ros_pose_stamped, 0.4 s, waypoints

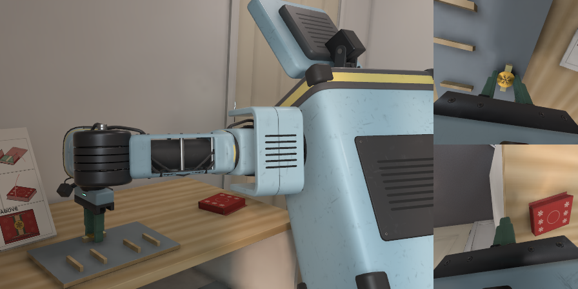R 540 1 64, -14 20 -97, -56 79 24, 0. L 304 570 28, 0 0 -100, 92 40 0, 34. Base. Camera -724 651 450, 92 -35 -18, -35 -94 4
right_pose: {position: {x: 0.5399, y: 0.0011, z: 0.0635}, orientation: {x: 0.299, y: -0.947, z: -0.116, w: 0.035}}
right_gripper: {position: 0.0000}
left_pose: {position: {x: 0.3043, y: 0.5702, z: 0.0279}, orientation: {x: -0.546, y: -0.838, z: -0.002, w: 0.000}}
left_gripper: {position: 0.0335}
base: {forward: 0.0000, left: 0.0000, turn_left: 0.000}

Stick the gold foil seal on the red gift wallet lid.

right_pose: {position: {x: 0.5399, y: 0.0012, z: 0.0634}, orientation: {x: 0.299, y: -0.947, z: -0.116, w: 0.035}}
right_gripper: {position: 0.0004}
left_pose: {position: {x: 0.3043, y: 0.5703, z: 0.0667}, orientation: {x: -0.546, y: -0.838, z: -0.002, w: 0.000}}
left_gripper: {position: 0.0299}
base: {forward: 0.0001, left: 0.0001, turn_left: 0.000}
